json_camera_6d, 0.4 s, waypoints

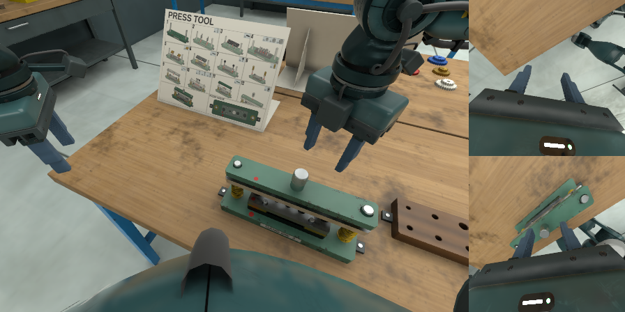R 150 -6 357, 0 67 74, 63 57 -52, 51. L -302 -8 387, 0 67 74, 37 69 -62, 60. Base. Head -5 48. Camera 1324, 0 -67 -74
{"right": {"position": [0.150, -0.006, 0.357], "rotation": [0.773, -0.473, 0.423, 0.634, 0.573, -0.519], "gripper": 0.051}, "left": {"position": [-0.302, -0.008, 0.387], "rotation": [0.931, -0.272, 0.244, 0.366, 0.693, -0.622], "gripper": 0.060}, "base": [0.000, 0.000, 0.000], "head": [-0.087, 0.837]}

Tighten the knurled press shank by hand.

{"right": {"position": [0.222, -0.032, 0.366], "rotation": [0.914, -0.302, 0.272, 0.407, 0.679, -0.611], "gripper": 0.080}, "left": {"position": [-0.302, -0.007, 0.387], "rotation": [0.934, -0.263, 0.243, 0.358, 0.694, -0.624], "gripper": 0.060}, "base": [0.000, 0.000, 0.000], "head": [-0.088, 0.837]}
